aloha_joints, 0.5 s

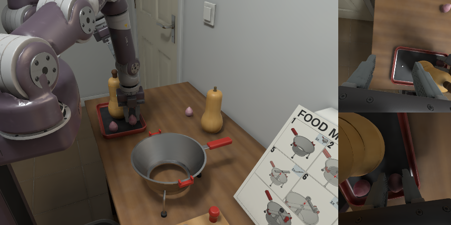R joints -49 71 -15 110 22 9 125, 329 143 46, 2 12 -99, 99 -14 0, 30. L joints 39 11 18 132 75 14 63, 336 347 231, 34 -3 -94, -9 -100 0, 70. Torso joints 767. Base. Camera 138 -673 574, 33 78 -52, 92 -39 0
[0.685, 0.194, 0.315, 2.311, 1.307, 0.246, 1.102, 0.75, -0.857, 1.244, -0.267, 1.913, 0.391, 0.163, 2.185, 0.32, 0.767, 0.000, 0.000, 0.000]

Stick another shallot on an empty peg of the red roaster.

[0.685, 0.195, 0.314, 2.311, 1.306, 0.246, 1.103, 0.75, -0.857, 1.288, -0.257, 1.880, 0.449, 0.144, 2.127, 0.28, 0.767, 0.000, 0.000, 0.000]
